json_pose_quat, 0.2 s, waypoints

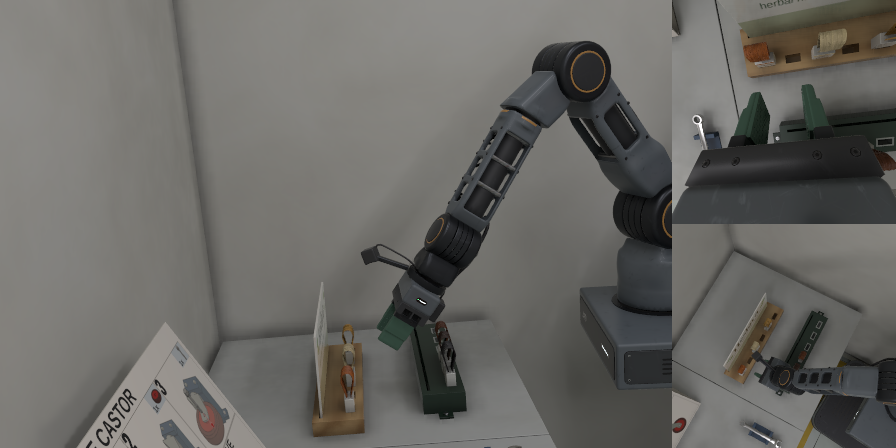R 539 178 141, 60 4 -80, 10 -99 3, 39. Camera 451 1373 602, 13 -97 -22, -99 -11 -10
{"arm": {"position": [0.539, 0.178, 0.141], "rotation": [0.003, -0.946, -0.053, -0.318], "gripper": 0.039}}

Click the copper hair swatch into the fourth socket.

{"arm": {"position": [0.550, 0.199, 0.139], "rotation": [0.014, -0.950, -0.054, -0.309]}}
